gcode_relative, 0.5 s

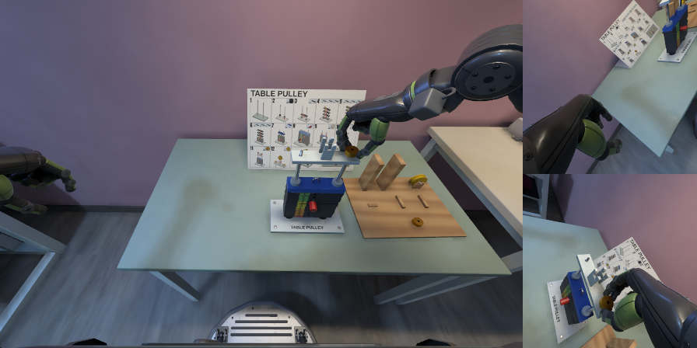R 422 -200 300, -1 0 -100, 78 63 -1, 20, tips 14 29 124, 24 64 125, 6 63 124, -10 40 62, -21 39 56. L 311 396 277, 0 -1 -100, -90 43 -1, 23, tips 15 -20 125, 15 -74 125, 6 -43 74, -10 -40 66, -21 -39 60. Base. Head 0 49. Camera 98 0 585, 66 0 -75, 0 -100 0

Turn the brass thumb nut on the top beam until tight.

T1 G91 G1 X-0.3 Y0.6 Z-1.2 A-0.5 B0.0 C-46.4 S4.5
T1 M100 (thumb) 0.3 -3.8 2.2
T1 M100 (index) 0.0 1.3 1.1
T1 M100 (middle) 0.3 1.6 0.8
T1 M100 (ring) 0.2 0.3 -2.9
T1 M100 (little) -0.9 0.7 -2.8
T2 G91 G1 X0.0 Y0.0 Z0.0 A0.0 B0.0 C0.0 S23.0
